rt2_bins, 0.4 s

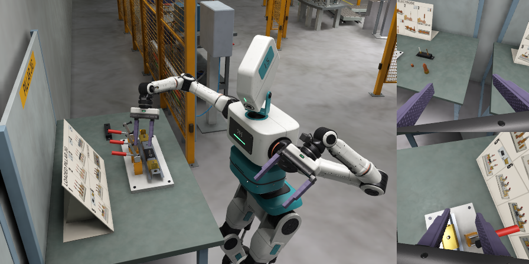R 521 -252 226, 26 44 -86, 86 -52 0, 56. L 264 417 349, 80 5 -60, 20 -96 19, 128. Base. Camera 899 1220 1130, -36 -80 -49, -91 41 1

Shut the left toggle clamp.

0 161 118 129 126 129 50 154 128 128 128 128 128 128 0 128 128 128
